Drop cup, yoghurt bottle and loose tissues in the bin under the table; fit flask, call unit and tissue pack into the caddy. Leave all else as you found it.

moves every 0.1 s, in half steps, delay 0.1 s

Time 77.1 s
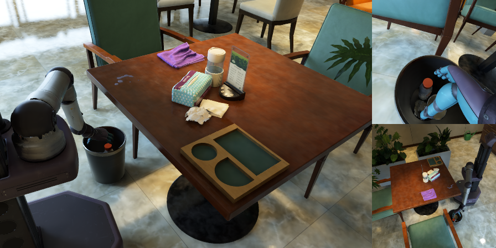C538 R400785576481593532590504544096t515488623i521607624m504607625r488607622l472602604e388655513

hold
hold
hold
hold
hold
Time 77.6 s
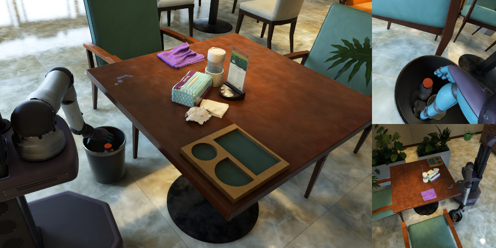C538 R400785576481593532590504544096t515488623i521606624m504607625r488607622l472602604e388655513

hold
hold
hold
hold
hold
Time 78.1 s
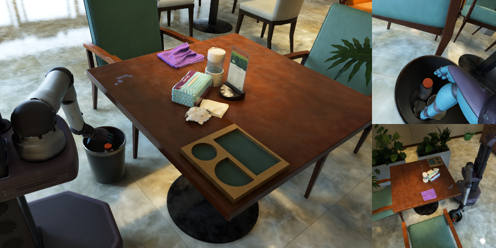C538 R400785576481593532590504544096t515488623i521606624m504607625r488607622l472602603e388655513

hold
hold
hold
hold
hold
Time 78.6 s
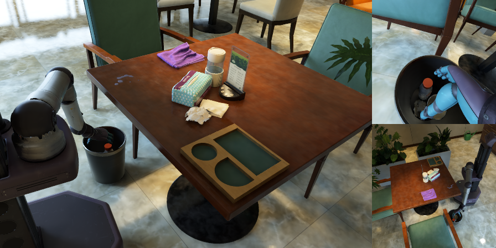C538 R400785576481593532590504544096t515488623i521606624m504607625r488607622l472602603e388655513

hold
hold
R499494498t500502501i500499501m500498501r500499500l500499500
R500468500t500517502i500483502m500487501r500488500l500490505
R500434500l500489505
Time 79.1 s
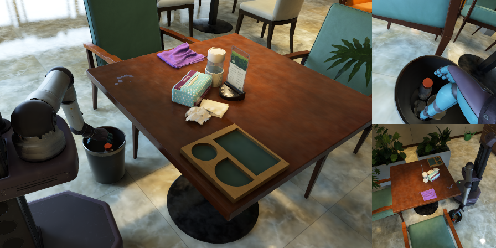C538 R400785575481593532590504544096t515489623i521605624m504605625r488605622l473600604e388655513

R498396505498502501500t500512501m500489500r500489500l500488503
R497372508496506502500t500504500i500492500m500489500r500488500l500493502
R494356511494510502500i500498500m500489500r500489500l500495500
R493350514494514501500t500501498i500498500m500495500r500496500e504364490
R492348517492516501500t500507499i500498499m500496499r500497500e514368483
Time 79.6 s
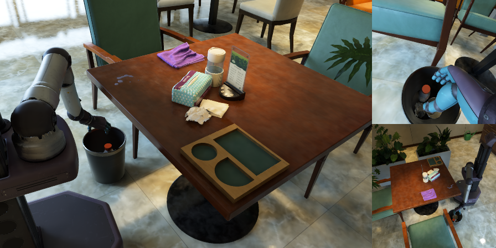C538 R399763577481593531591505541066t515504625i521586626m504585626r488585622l473585609e388636515

R491348519492516501500t500503499e523376477
R491348519491516504500t500504500i500497500e537384474
R493348518490514502500t500504500i500498500m500498500
R497348519492514501500t501511500i500494500m500497500
R499348518492512501500t500501500i501500500m500500501
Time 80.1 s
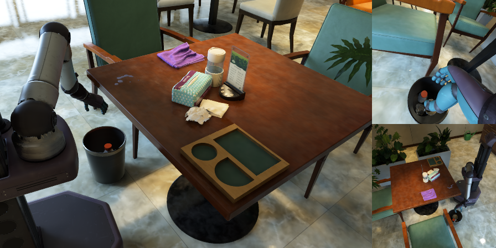C538 R398736581483594528595508531057t515510624i521582625m504582625r488583622l473585609e393611510

R503348516494510501500i500502500
R507348517494508502500
R509348516494508502500e533428455
R512348517494506502500e526434454
R515350515496504500500
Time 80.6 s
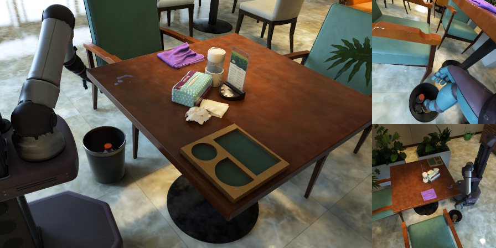C538 R399702585484595525597510523055t515512624i521582625m504582626r488583622l473585609e402593502

R519350514496502500500
R524350511
R530352505497502499500
R544358492497504499500
R559366479497504497500
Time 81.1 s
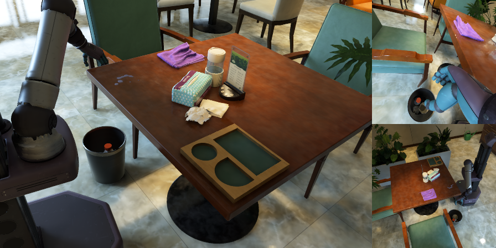C538 R403675587485596523597510521055t515512624i521582625m504582626r488583622l473585609e407581492

R575378462497506497500e524446438
R585390449497508497500e523446432
R597404437497510497500e523448427
R604418428497512499500e524452424
R608430422497512499500e522456423
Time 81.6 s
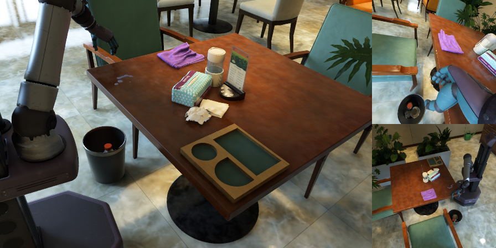C538 R418651580487597522598509516055t515512624i521582625m504582626r488583622l473585609e412570479

R610438416497514497500
R611446414497514497500
R612454411497514497500
R613460408497514497500
R613464408497514497500
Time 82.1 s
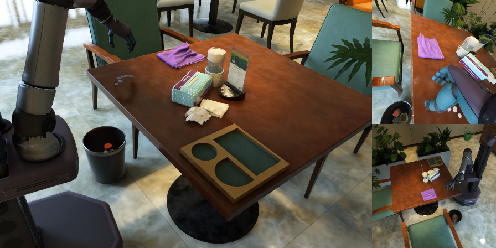C538 R443638562491597521600508506055t515512624i521582625m504582626r488583622l473585609e416562463

R614468406497514497500
R613472404497514497500
R615476403498514496500
R613478404498514496500
R615480403498514496500
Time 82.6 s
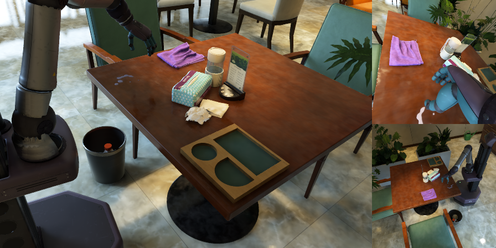C538 R466633543495598520600506496055t515512624i521582625m504582626r488583622l473585609e417557450

R613480404498514496500
R615482403497516497500e498494475
R615482403497516497500
R615484403497516497500
R615486401498514496500
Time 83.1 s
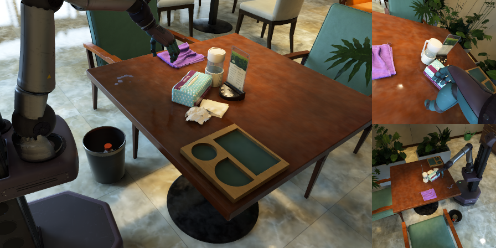C538 R490629524498598518599504486055t515512624i521582625m504582626r488583622l473585609e416556443

R615488401498514496500
R615490403498516496500
R615492403498516496500
R615498403497516497500
R614510406497516497500
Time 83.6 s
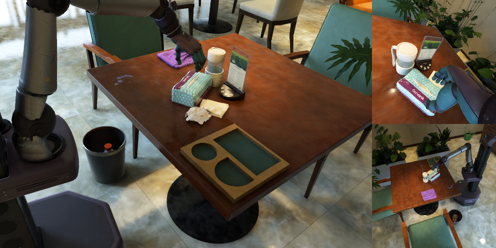C538 R513627505502599517597502475055t515512624i521582625m504582626r488583622l473585609e421556441

R611526409497516497500
R605554419498516496500e559524516
R591576433499514498500e561528522
R563588458499510498500
R535584481
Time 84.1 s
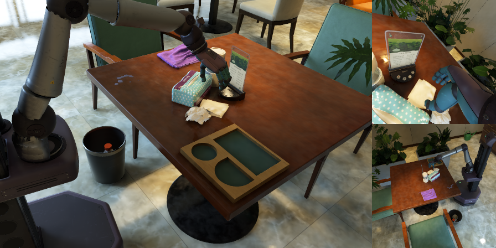C538 R535636489505599515594501465055t515512624i521582625m504582626r488583622l473585609e432560442

R513560495
hold
hold
hold
R499500498
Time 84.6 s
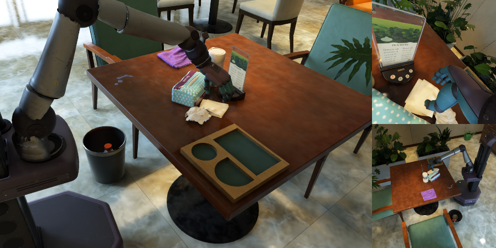C538 R538646487506599514593500464055t515512624i521582625m504582626r488583622l473585609e437563445

hold
hold
hold
hold
hold
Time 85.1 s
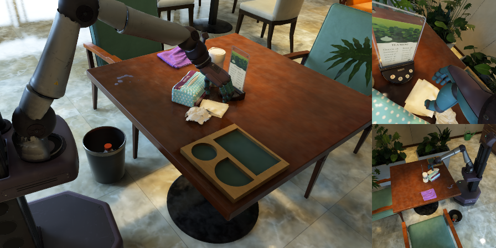C538 R538646487506599514593500464055t515512624i521582625m504582626r488583622l473585609e437563445

R499524498
R497548499
R499566503
R500564504
R500554504
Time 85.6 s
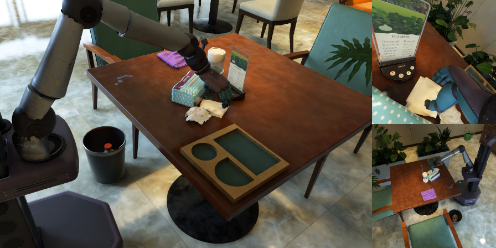C538 R538653488505599514593500464055t515512624i521582625m504582626r488583622l473585609e439564446

R501538502
R500522500
hold
hold
R497508499m499502500
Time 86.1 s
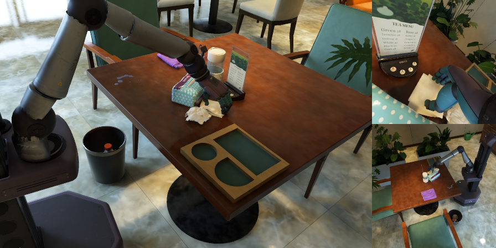C538 R538659488506599514593499464055t515512624i521582625m504581625r488583622l473585609e441566449

hold
hold
Rm500503501
Rm500503502
Rt502516500i500489500m500491502r500488500l499488501
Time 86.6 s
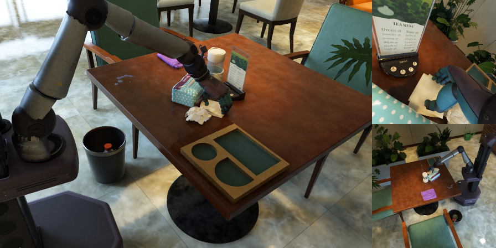C538 R538659488506599514593499464055t515512624i521582625m504581624r488583622l473585609e441566449

Rt502522501i502492502r498488501l498485501
Rt502522500i502490501m499489501r498487499l499485500
Rt502519498i501489499m500489499r500487498l500485499
Ri499486498m500489499r501487497l502487498
Ri499488498m500489499r501488498l503488498
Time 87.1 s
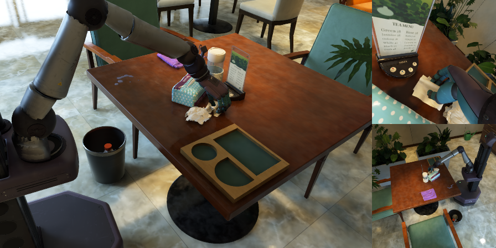C538 R539659488507599514593499464013t518539624i523567626m504568624r486564621l471563609e441566449

Ri499489498m500489499r501489497l503492498
Ri499488497m500489498r501490497
Ri499489497m501490497r501493498
hold
hold
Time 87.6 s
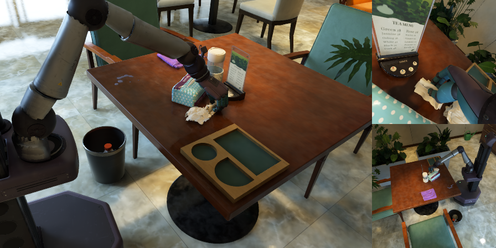C538 R538659488506599514593500464000t518540624i522556625m504552622r488548617l475552607e441566449

hold
hold
hold
hold
hold
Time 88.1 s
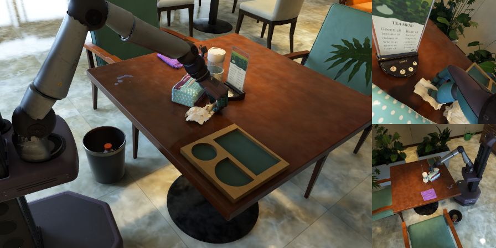C538 R538659488506599515593500464000t518540624i522555625m505551622r488548617l475552607e441566449

hold
hold
R497482499
R497456499
R497422499
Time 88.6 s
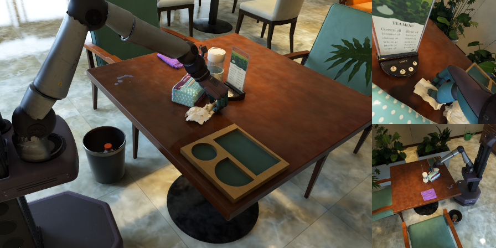C538 R538659488506599514593500464000t518539624i521554624m505551621r488548617l475552607e441566448

R497396499e471478482
R499386498
R497382499
R499390498500500500500
R499402498
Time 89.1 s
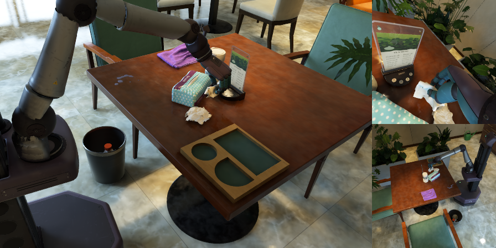C538 R538638488506599514593500464000t518538624i521554624m505550621r488548617l475552607e436562445

R499432498
hold
hold
hold
hold
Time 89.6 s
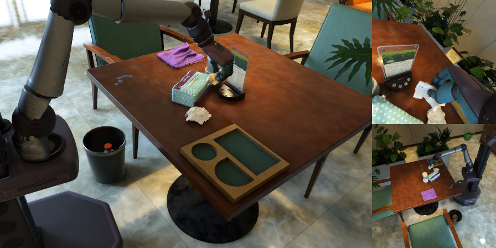C538 R538628488506599514593500464000t518538624i521554624m505550621r488548617l475552607e434561443

hold
hold
hold
hold
hold
